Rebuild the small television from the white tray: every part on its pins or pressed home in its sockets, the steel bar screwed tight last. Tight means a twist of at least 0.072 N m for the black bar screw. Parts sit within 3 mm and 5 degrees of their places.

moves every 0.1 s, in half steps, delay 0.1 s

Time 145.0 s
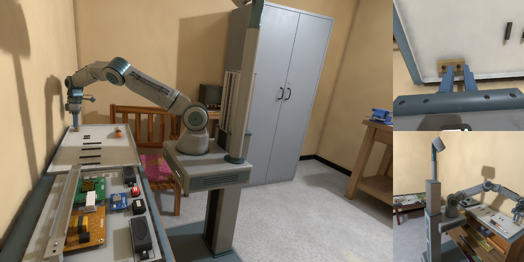C517 R344599540496600499536501407017e418517494

R500510500
R500512500
R500512500
R502510500
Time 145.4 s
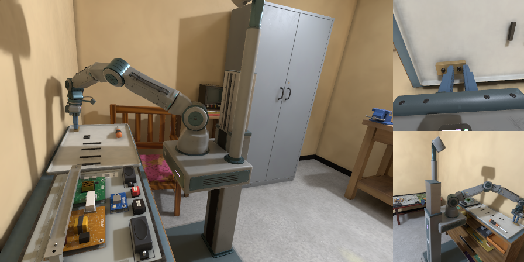C517 R344601540496600499536501407017e417518494

R502512500
R500500500
hold
hold
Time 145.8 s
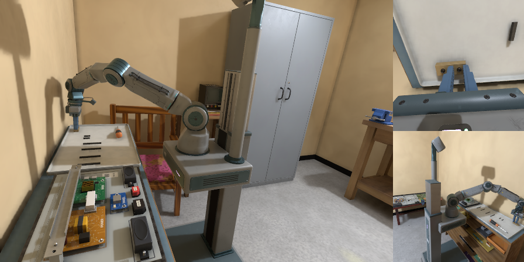C517 R344601540496600499536501407017e417518495

hold
hold
hold
R502500500500500500483
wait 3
